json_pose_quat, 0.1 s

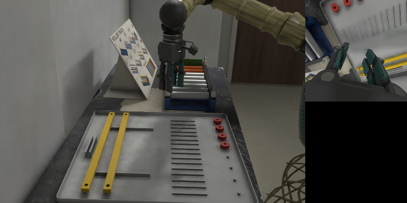R 642 -60 930, -1 -1 -100, 65 76 -1, 50. Base. Camera 720 989 1335, -1 -91 -41, -100 1 1
{"arm": {"position": [0.642, -0.060, 0.930], "rotation": [0.002, -0.345, -0.938, 0.003], "gripper": 0.050}, "base": [0.000, 0.000, 0.000]}

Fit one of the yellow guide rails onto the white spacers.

{"arm": {"position": [0.685, -0.026, 0.928], "rotation": [-0.004, -0.438, -0.899, 0.002]}}
